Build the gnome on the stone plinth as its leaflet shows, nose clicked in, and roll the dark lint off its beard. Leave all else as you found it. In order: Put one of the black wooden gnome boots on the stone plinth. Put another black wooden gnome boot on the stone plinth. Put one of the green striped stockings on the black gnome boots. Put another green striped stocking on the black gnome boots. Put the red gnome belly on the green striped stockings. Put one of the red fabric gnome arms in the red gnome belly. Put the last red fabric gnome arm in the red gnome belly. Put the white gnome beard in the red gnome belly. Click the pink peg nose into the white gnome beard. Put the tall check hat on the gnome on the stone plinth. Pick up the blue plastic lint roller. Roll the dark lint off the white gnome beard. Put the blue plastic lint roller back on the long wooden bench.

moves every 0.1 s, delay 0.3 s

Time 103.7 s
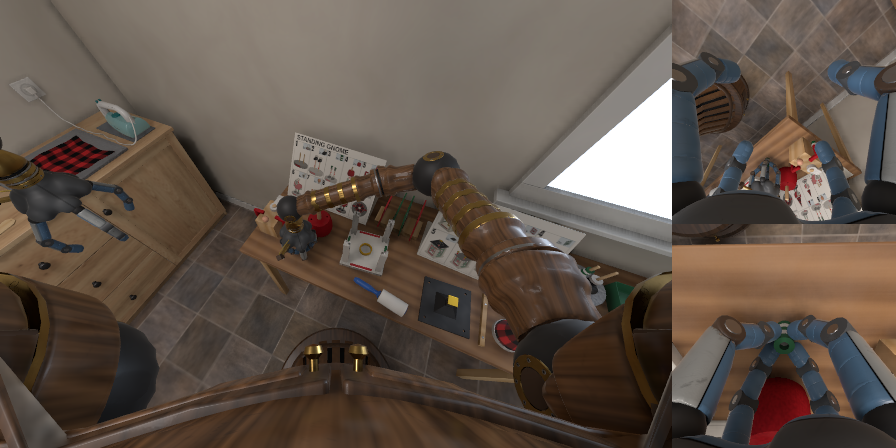C557 R465707351500600500466500594017t500482678i518500679m500519678r482500679e562598347 L339630332500600500411500545130t500575679i574500679m500426679r425500679e329569228 E500557

R501450500e503471508
R501442500e503467508
R501437499e504467507
R501435499e504466506
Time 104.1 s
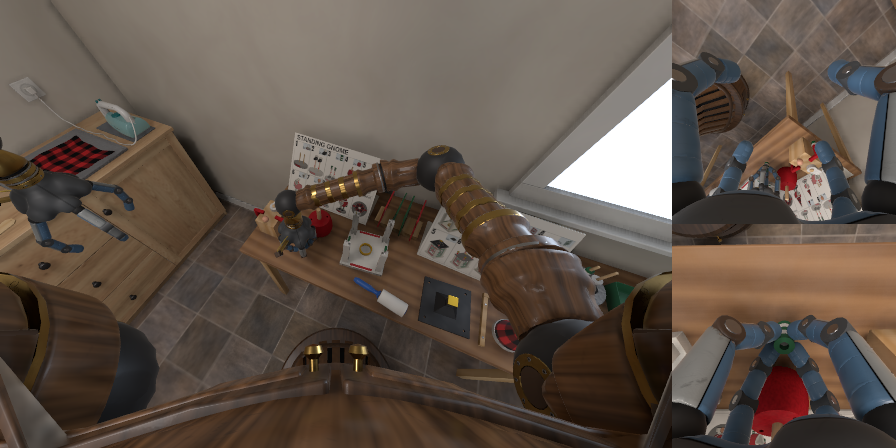C557 R465697350500600501466499594017t500482678i518500679m500519678r482500679e564593348 L339630332500600500411500545130t500575679i574500679m500426679r425500679e329569227 E500557

R503436499e504468504
R509437499e509468502
R518440497e517466501
R533449495e530471498
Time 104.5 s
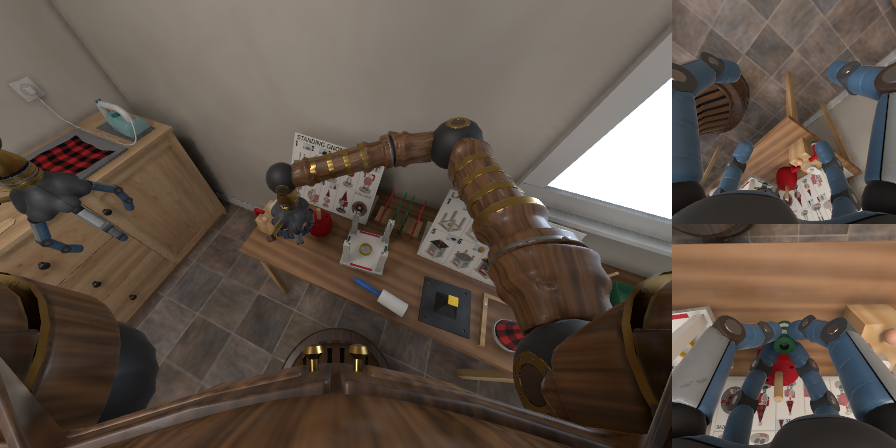C557 R465670350499600501466499594017t500482678i518500679m500519678r482500679e568577351 L339629332500600500411500545130t500575679i574500679m500426679r425500679e329569228 E500557

R546460494
R556474493e551484489 Le500500503
R562488492
R564495492e559495480
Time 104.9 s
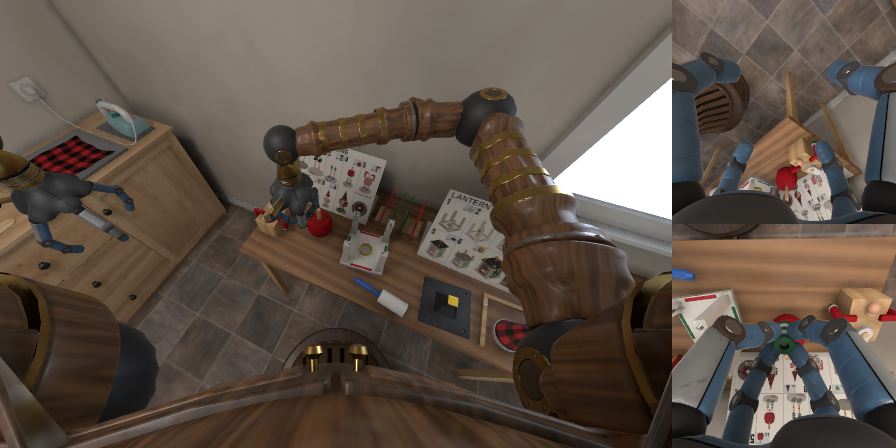C557 R473645349499600501466499594017t500482678i518500679m500519678r482500679e578563351 L339630332500600500411500545130t500575679i574500679m500426679r425500679e329569228 E500557

R564499491e558497476
R564499491e558497471
R564500491e559497466
R565501491e557499461
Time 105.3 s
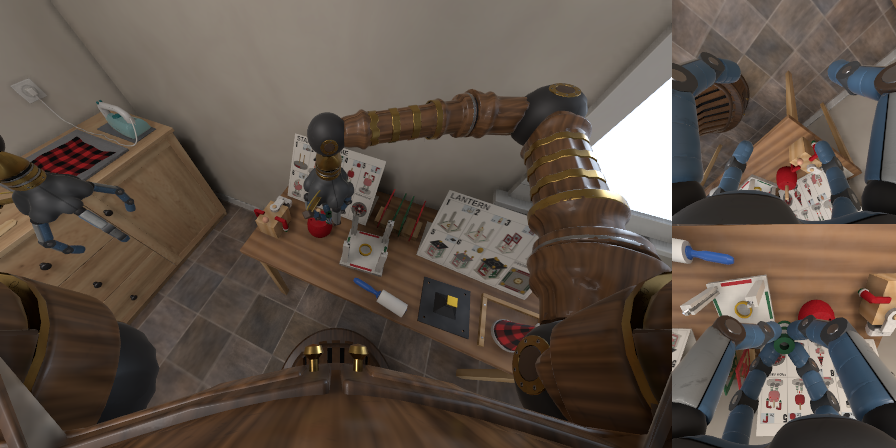C557 R498639346499600501466498594017t500482678i518500679m500519678r482500679e603559344 L338631332500600500411500545130t500575679i574500679m500426679r425500679e329570228 E500557

R565499491e556496456
R565500491e552496452
R565499491e548496448
R564500491e545497444
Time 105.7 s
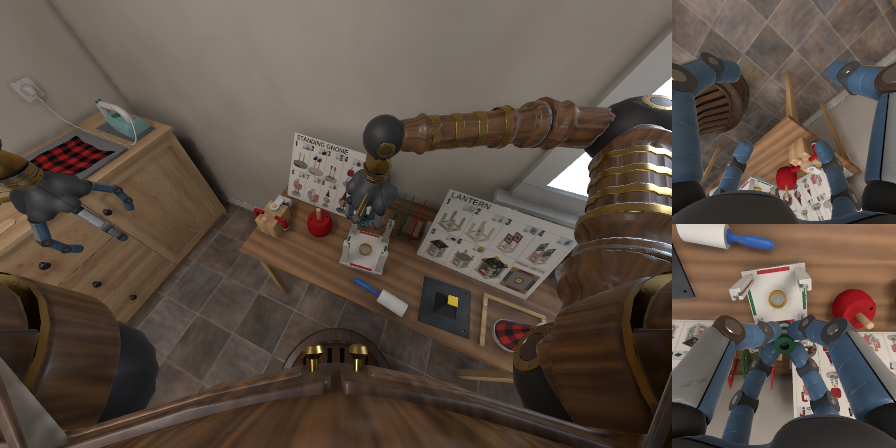C557 R526638343499600501466499594017t500482678i518500679m500519678r482500679e630557328 L338630332500600500411500545130t500575679i574500679m500426679r425500679e328569228 E500557

R564500491e540496441
R564500491e536496438
R564500492e530495438
R564501491e524495438
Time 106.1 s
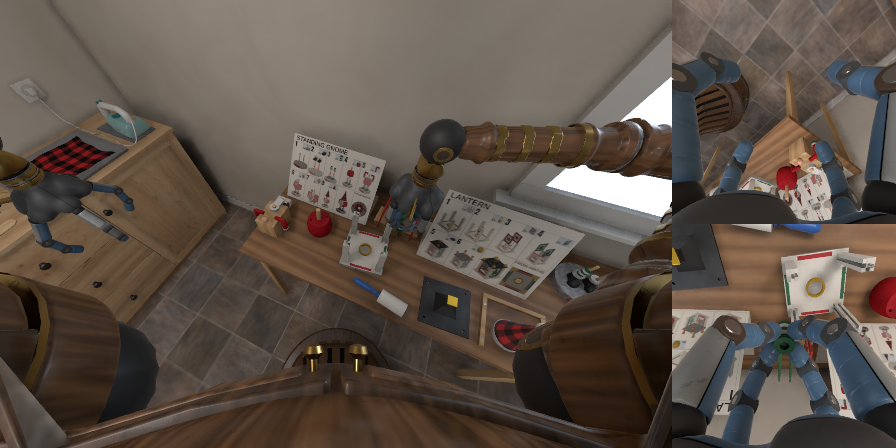C557 R554638339499600501466499594017t500482678i518500679m500519678r482500679e652556304 L338630332500600500411500545130t500575679i574500679m500426679r425500679e328570228 E500557

R564500491i484498491
R564500491
R564499492e510497445
R564500492e506494449
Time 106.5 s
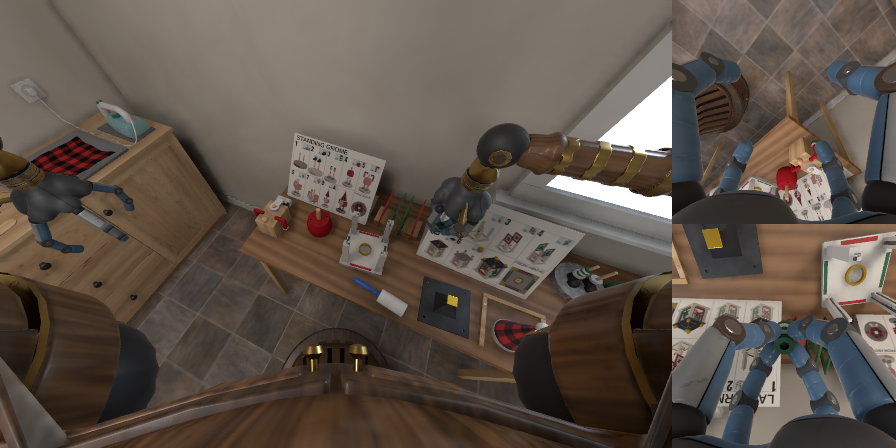C557 R582638336499600501466499594017t500482678i518500679m500519678r482500679e666554275 L338630332500600500411500545130t500575679i574500679m500426679r425500679e328570228 E500557

R563500492e503495454
R563500491e500497459
R563499491e499497462
R563500492
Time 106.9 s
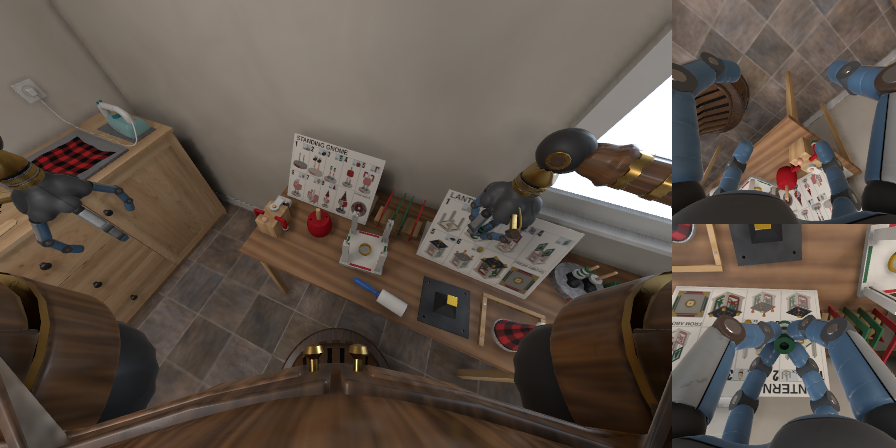C557 R610638332499600500466499594017t500482678i518500679m500519678r482500679e671553248 L338630332500600500411500545130t500575679i574500679m500426679r425500679e328570229 E500557

R563500492
R563500492e497500480
R563499492e498498484 Le499497501
R563499492e498499487
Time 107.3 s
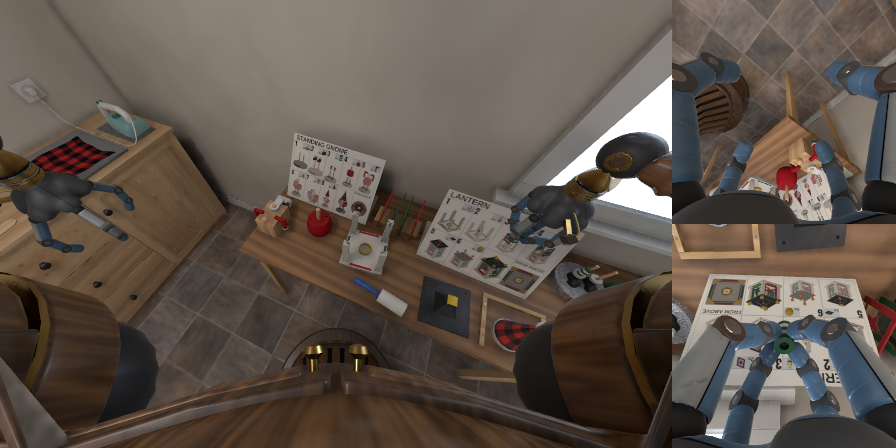C557 R641638328499600500466499594017t500482678i518500679m500519678r482500679e671554227 L338630332500600500411500545130t500575679i574500679m500426679r425500679e328570229 E500557

R563499491e499503493
R562500491e499504495
R563500492e500501500
R563499492
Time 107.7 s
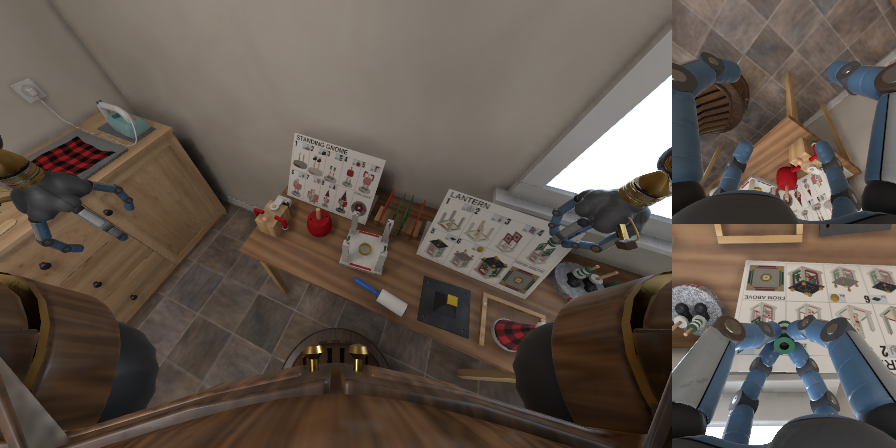C557 R666638325499600500466499594017t500482678i518500679m500519678r482500679e670553222 L338630332500600500411500545130t500575679i574500679m500426679r425500679e328569229 E500557

R563498492
R562501492e503505514
R562500493e503501518
R562499493e503503521
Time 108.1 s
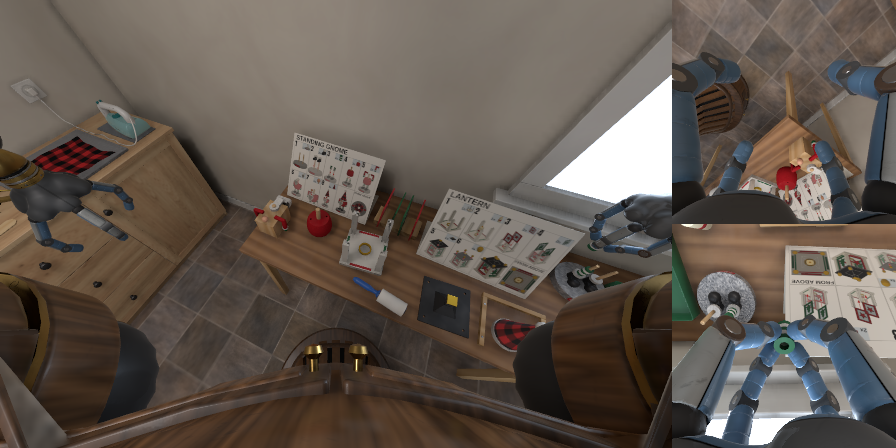C557 R694638321499600500466499594017t500482678i518500679m500519678r482500679e669555221 L338630332500600500411500545130t500575679i574500679m500426679r425500679e328569229 E500557

R561502493e503509525
R555514494e503514529
R545528495e502520530 Le500501501
R526541497e501525521
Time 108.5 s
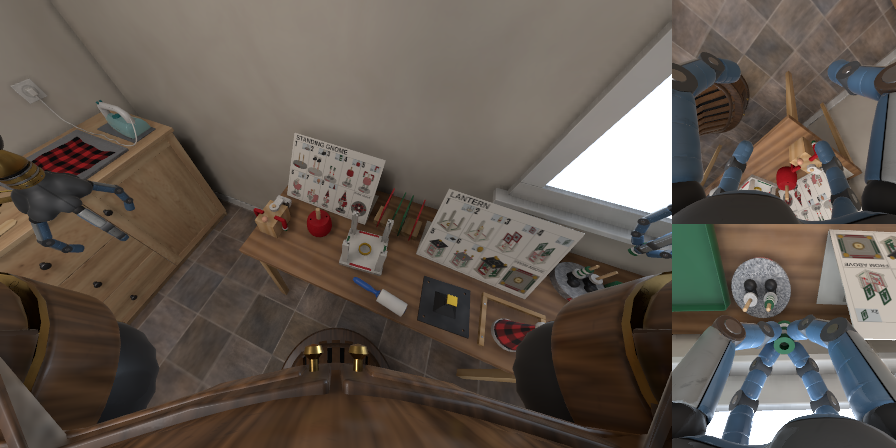C557 R721639317498600500466499594017t500482678i518500679m500519678r482500679e671557228 L338630332500600500411500545130t500575679i574500679m500426679r425500679e327569229 E500557

R509547499e500526512
R500538500
R498524502500500498500
R497512501
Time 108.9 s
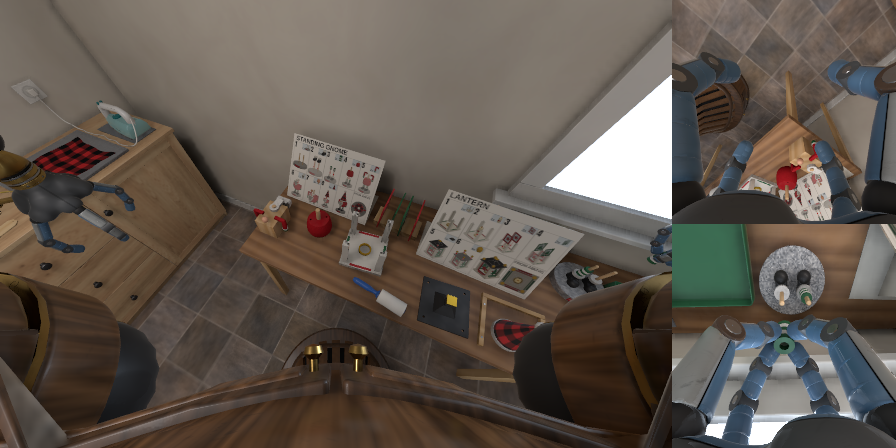C557 R741650315498600500466499594017t500482678i518500679m500519678r482500679e671566239 L338630332500600500411500545130t500575679i574500679m500426679r425500679e327570229 E500557

hold
R499499499
hold
hold
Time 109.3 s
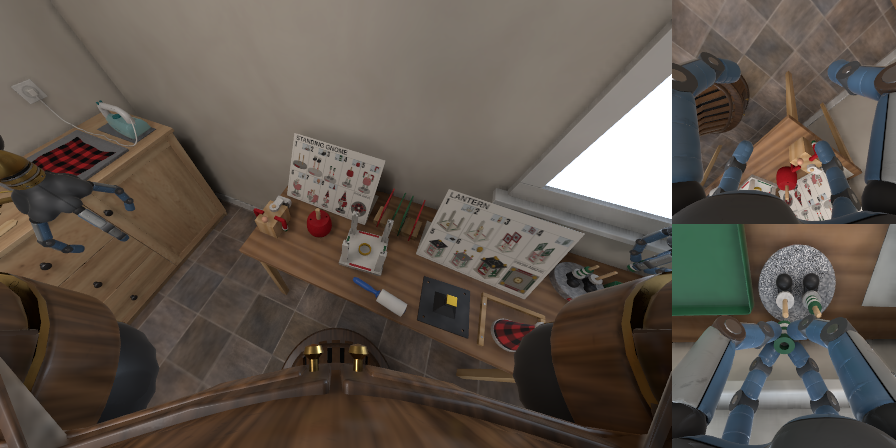C557 R741663315499600500466500594017t500482678i518500679m500519678r482500679e671573241 L338630332500600500411500545130t500575679i574500679m500426679r425500679e327570229 E500557

hold
R498499500
hold
hold
hold
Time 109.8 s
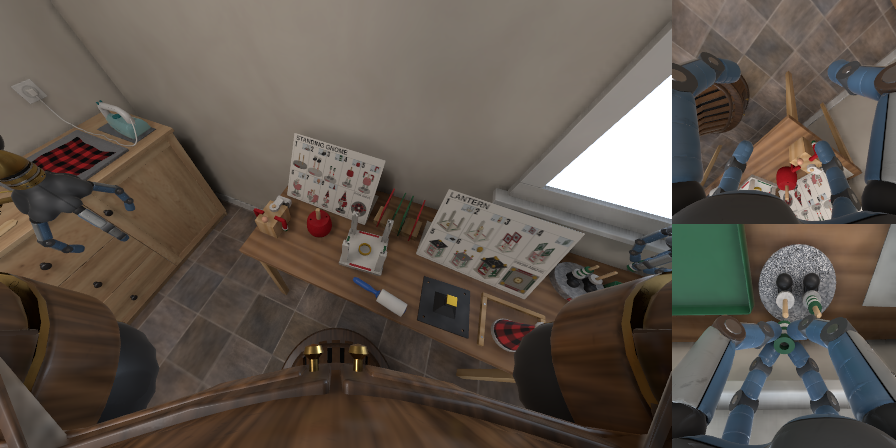C557 R741663315500600500466500594017t500482678i518500679m500519678r482500679e671573241 L338630332500600500411500545130t500575679i574500679m500426679r425500679e327570229 E500557

R499506500
R499514501499500500500
R499517501
R499514500
R499511499
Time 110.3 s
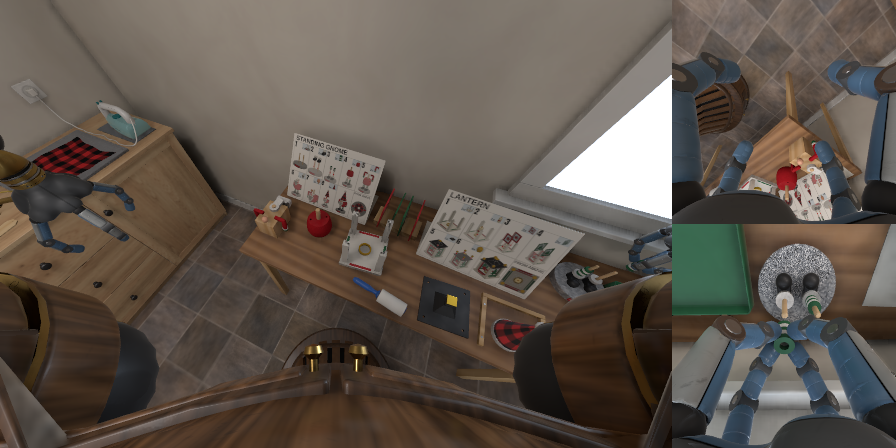C557 R741664315500600500466500594017t500482678i518500679m500519678r482500679e671574241 L338630332500600500411500545130t500575679i574500679m500426679r425500679e327570229 E500557

R499508499
R499507499e501501505
R499507499
R499506499
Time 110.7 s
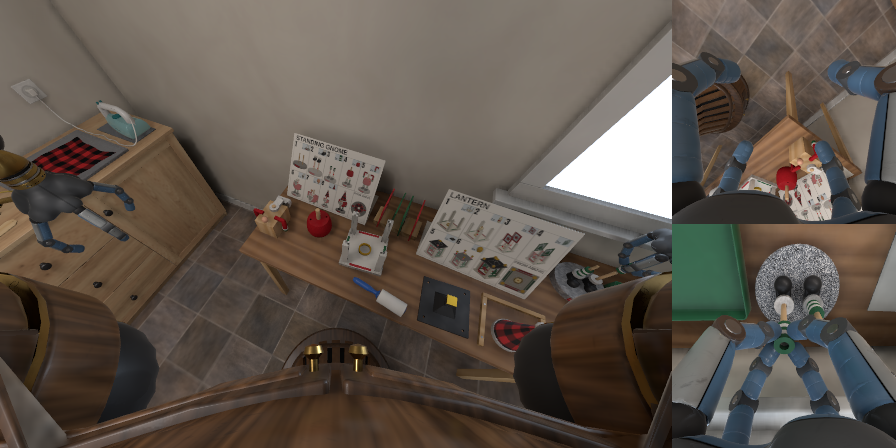C557 R741671316500600499466501594017t500482678i518500679m500519678r482500679e670578243 L338630332500600500411500545130t500575679i574500679m500426679r425500679e327570229 E500557

R499506499
hold
hold
hold
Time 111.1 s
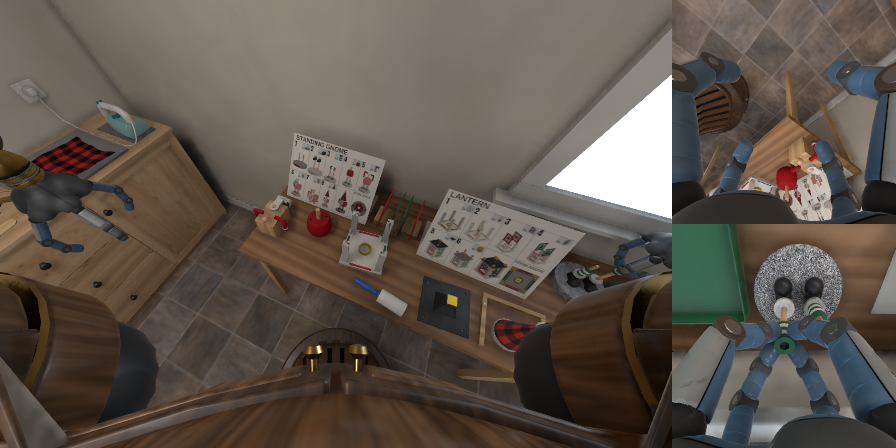C557 R741674316500600499466501594017t500482678i518500679m500519678r482500679e670579244 L338630332500600500411500545130t500575679i574500679m500426679r425500679e327569229 E500557

hold
R499506499
R499514499
R499522499i484497492m502487494r517500491
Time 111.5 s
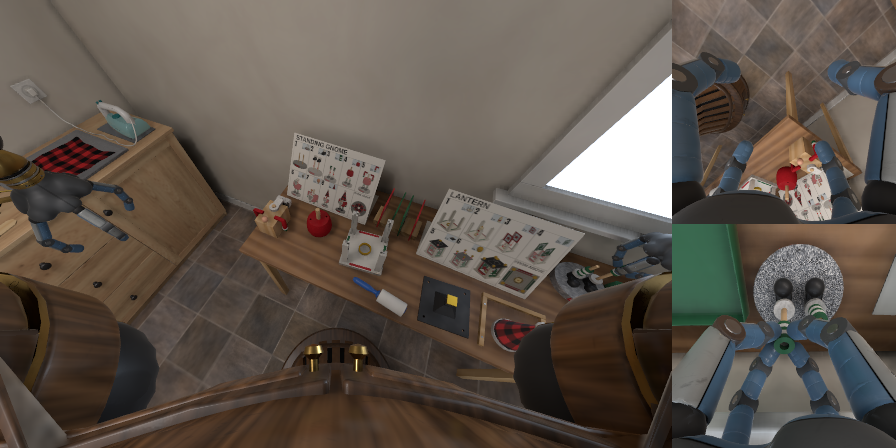C557 R741675316500600499466501594017t500482678i518500679m500519678r482500679e670579244 L338630332500600500411500545130t500575679i574500679m500426679r425500679e327569229 E500557

R499525499
R499522499
R499517499
R499512499
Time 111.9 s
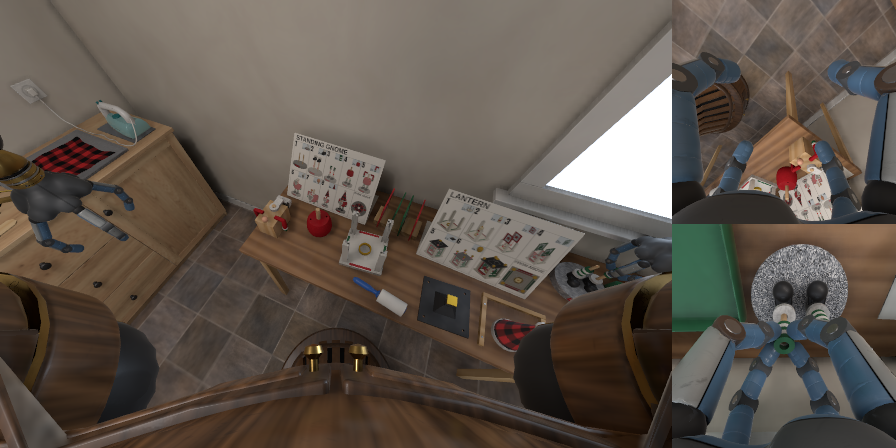C557 R741683316500600499466501594017t500482678i518500679m500519678r482500679e669583246 L338630332500600500411500545130t500575679i574500679m500426679r425500679e327569229 E500557

R499508499
hold
R499501499t500508496i488499494m501491495r513500494
Rt500503499i496500498m500497499r504500498
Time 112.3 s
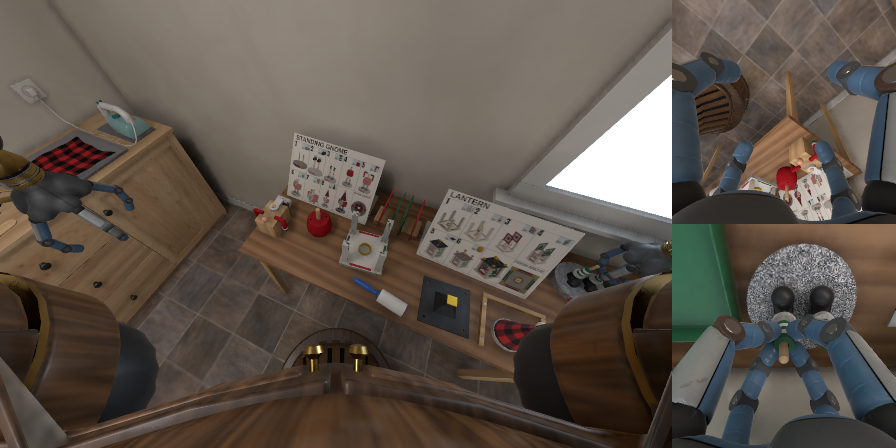C557 R741690316500600499466501594017t500482678i518499679m500519679r482499679e668588248 L338630332500600500411500545130t500575679i574500679m500426679r425500679e327569229 E500557

R499499499t500499500i501500500m500501500r499500500
Rt500499500i501500500m500501500
Rt500498499i502500499m500502499r499500499
Rt500498499i502500499m500502499r498500499
Rt500494500i507500500m500506500r494500500
Rt500489500i511500500m500511500r488501499
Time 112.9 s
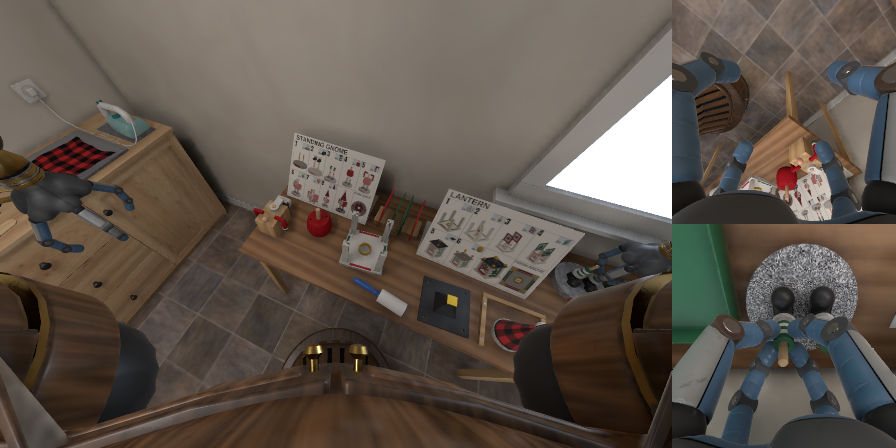C557 R741690316500600499466501594021t500480679i520500680m500520679r480499680e668589249 L338630332500600500411500545130t500575679i574500679m500426679r425500679e327569229 E500557

Rm500509501r490501500
Rt500495500
hold
hold
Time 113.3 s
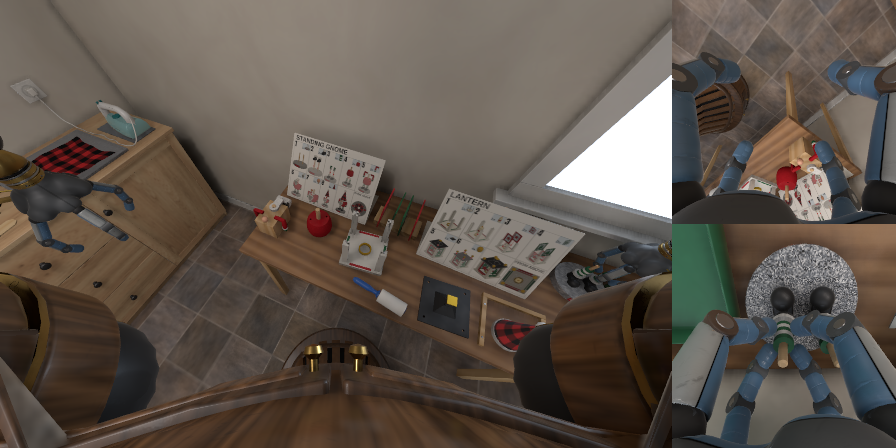C557 R741691316500600499466501594033t500473679i526500679m500526678r474499679e668589249 L338630332500600500411500545130t500575679i574500679m500426679r425500679e327569229 E500557

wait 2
R499488499e503491499
R499475499e504484493
R499460499e506477490
R499449499e506472489
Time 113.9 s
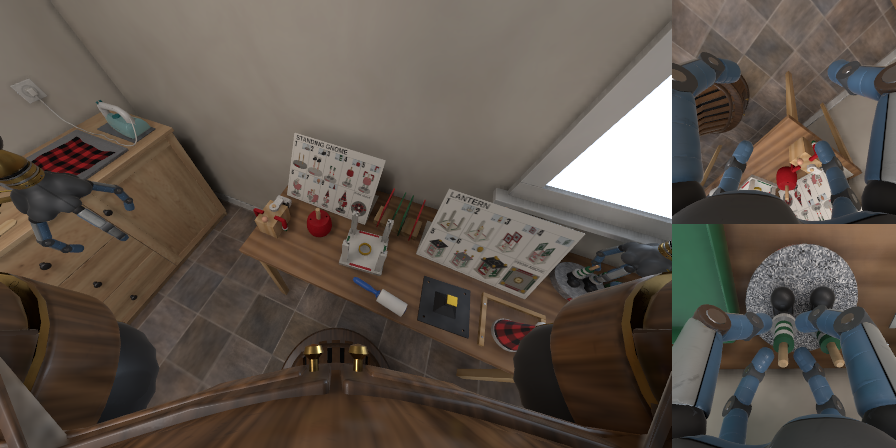C557 R741691316500600499466501594044t500468679i532500679m500531679r468500679e668589249 L338630332500600500411500545130t500575679i574500679m500426679r425500679e327569229 E500557

R499439499e506467490
R498436500e504466490
R491436502500499501500e502466488
R482439504500498501500t500497500i503500500m500504500r497500500e502466487
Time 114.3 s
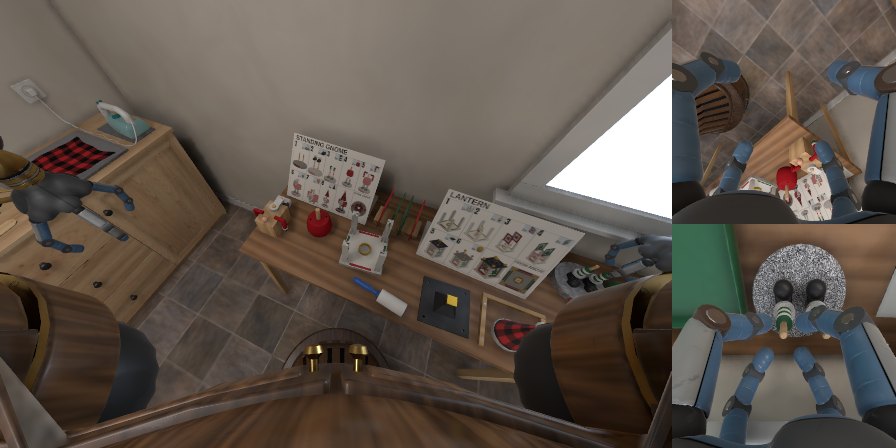C557 R741675316500600499466501594044t500468679i532500679m500531679r468500679e670579244 L338630332500600500411500545130t500575679i574500679m500426679r425500679e327570229 E500557

R468448508500497501500t500492500i509500500m500509500r492500500
R455459510500497501500t500487500i514500500m500514500r487500500
R445472513500497501500t500484500i517500500m500517500r484500500e498480483
R439486514500496501500t500483500i518500500m500518500r482500500e498486486
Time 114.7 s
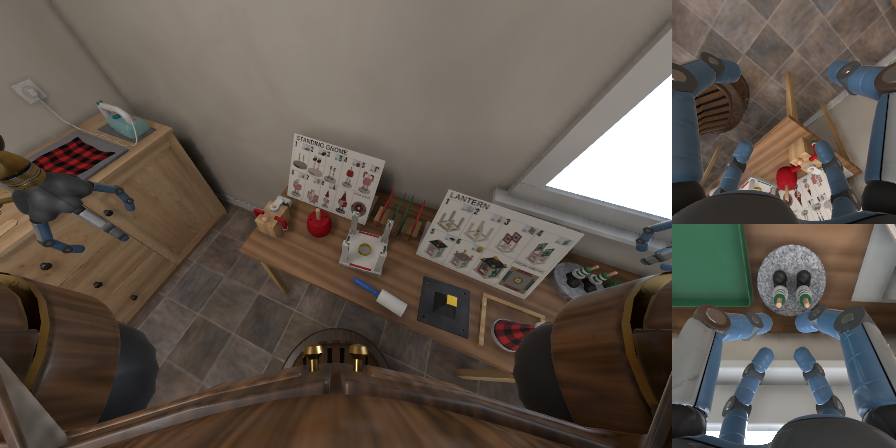C557 R737648317501600499465501594045t500467679i532500679m500532679r467500679e671564237 L338630332500600500411500545130t500575679i574500679m500426679r425500679e327569229 E500557

R437495515501495501500t500483500i518500500m500518500r482500500e499495490
R436499516501495502500t500483500i518500500m500518500r482500500e499497494
R436499516501496502500t500483500i518500500m500518500r482500500e500499500
R436499515501496502500t500486500i515500500m500515500r484500500e500498503
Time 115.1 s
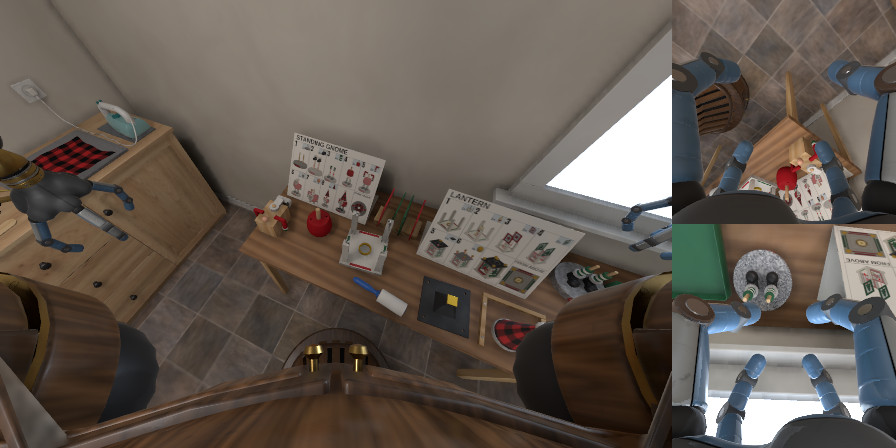C557 R715635323502600499460501592082t500449679i550500679m500550679r450500679e671555229 L338630332500600500411500545130t500575679i574500679m500426679r425500679e328569229 E500557

R436500515501495502500r490500500e501499509
R436500515500495502500e501499511
R437499516501496501500e502499517 Le499496501
R437500516501496501500e502502519
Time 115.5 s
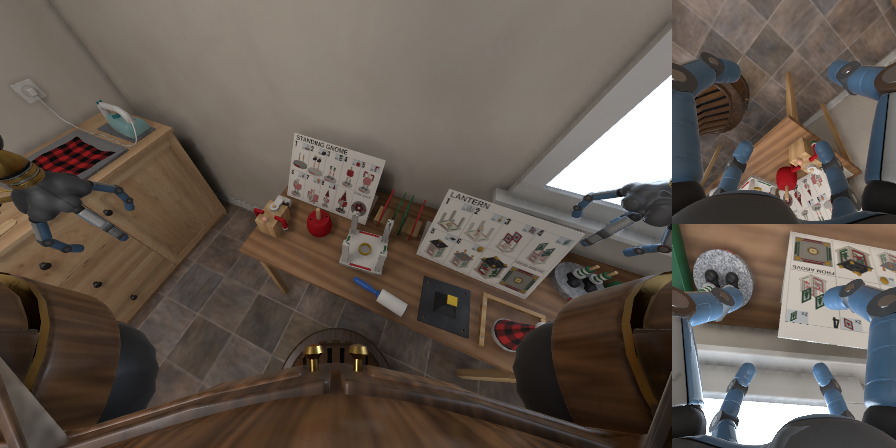C557 R687635330502600501454500589125t500427679i572500679m500572679r428500679e670553227 L338629332500600500411500545130t500575679i574500679m500426679r425500679e327569229 E500557

R437499515501495502500m500501500e502500523
R437501514500495502500e501501529
R437500515500496501500e500502535
R437500515501496501500e499502536
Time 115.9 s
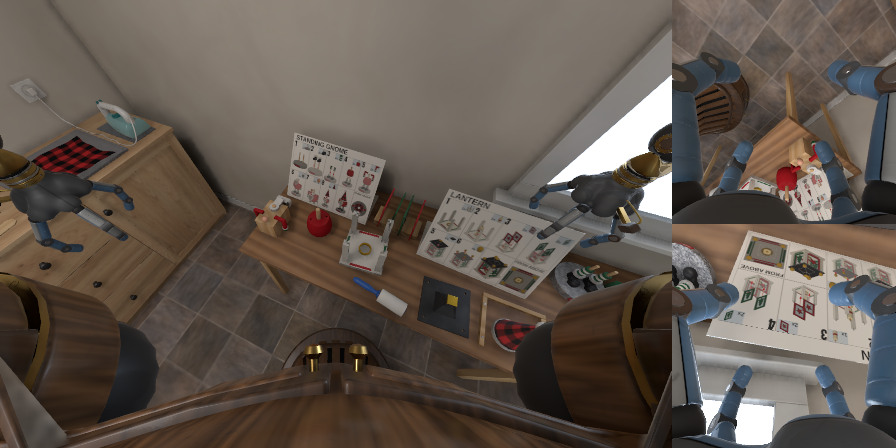C557 R660635337502600502449499586133t500424679i576500679m500576679r424500679e671552233 L338630332500600500411500545130t500575679i574500679m500426679r425500679e328568229 E500557

R438499515501495501500e497499540
R438499515501495501500e495502545
R438499515501496501500e492503549
R438500514501496501500e490502550
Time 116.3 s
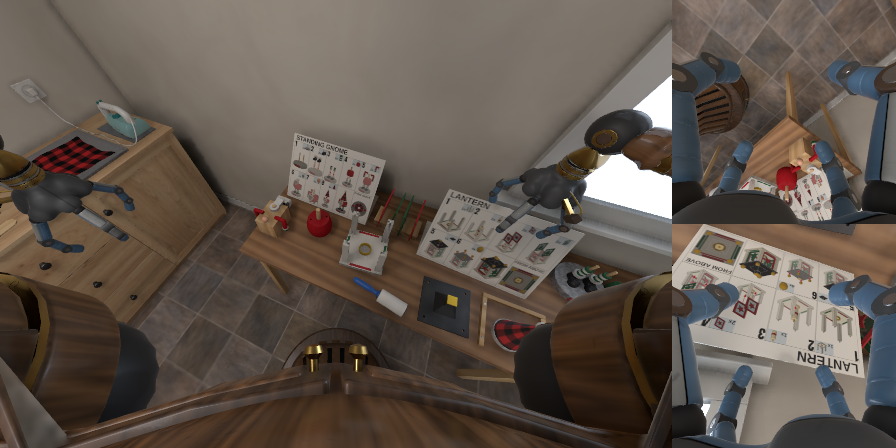C557 R632635344501600502443499582133t500424679i576500679m500576679r424500679e671552247 L338630332500600500411500545130t500575679i574500679m500426679r425500679e328569228 E500557

R438500514500495501500e486502554
R438499515500495501500e484503554
R438500515501496501500e479503555
R439499514501496501500e475503555
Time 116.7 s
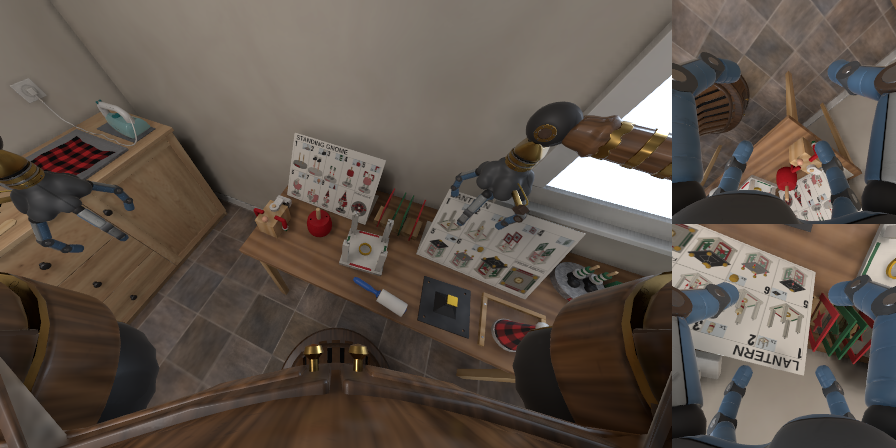C557 R604635351501600503438498578133t500424679i576500679m500576679r424500679e668552268 L338630332500600500411500545130t500575679i574500679m500426679r425500679e328568228 E500557

R439499514501495501500e471504555
R439499514501495501500e467504554
R439500514501496501500e462504553
R439500515501496501500e460505550
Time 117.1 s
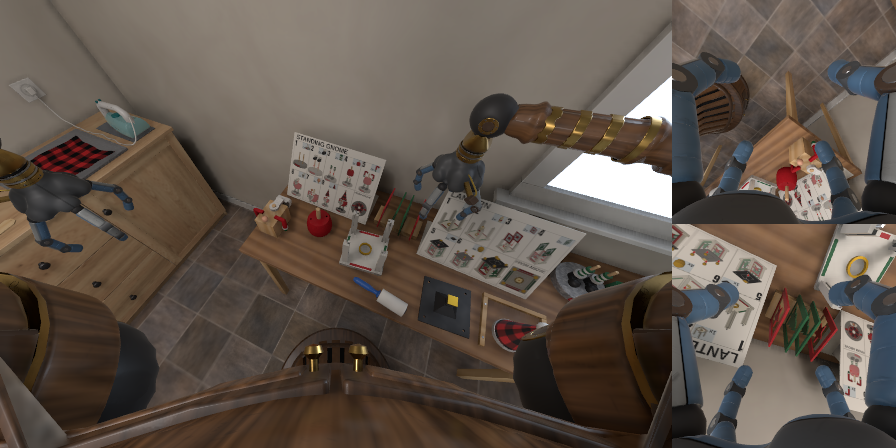C557 R577635358501600503433498574133t500424679i576500679m500576679r424500679e659552292 L338629332500600500411500545130t500575679i574500679m500426679r425500679e328568228 E500557

R439499514501495501500e455504548
R440499514502495501500e453504544
R440499514502496501500e452504540
R440499515501496501500e447505538
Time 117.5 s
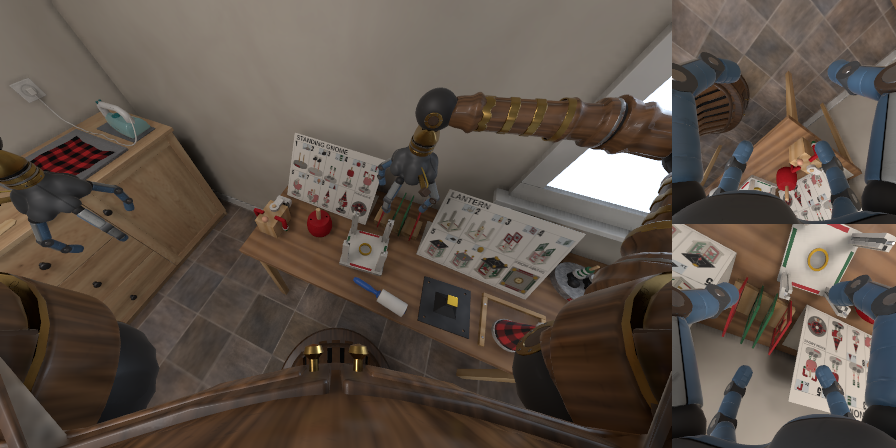C557 R549635365500600504428497570133t500424679i576500679m500576679r424500679e642553316 L338630332500600500411500545130t500575679i574500679m500426679r425500679e328569228 E500557

R439499515501496501500e446503534
R439500515502496501500e445504530
R440503514502495501500e442506527
R443509514502496501500e445508522
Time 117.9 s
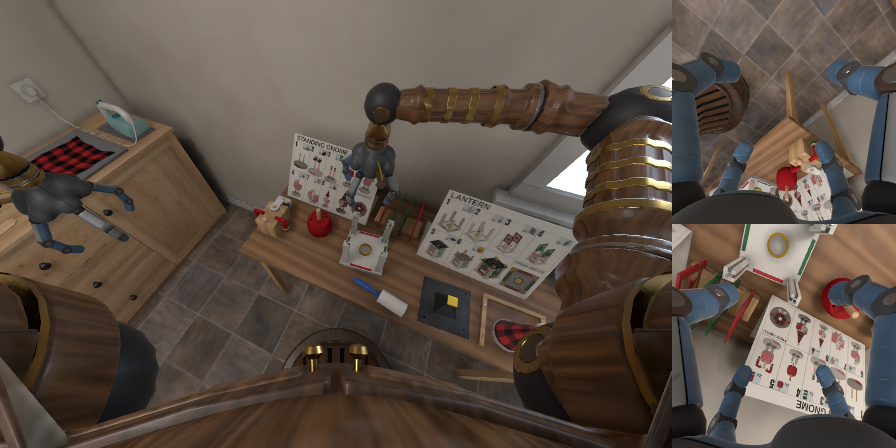C557 R522635372500600505424497565133t500424679i576500679m500576679r424500679e621555335 L338630332500600500411500545130t500575679i574500679m500426679r425500679e328569228 E500557

R450524512502497501500
R460539509501497501500
R477552506e473531506
R492559502501499501500e484534502
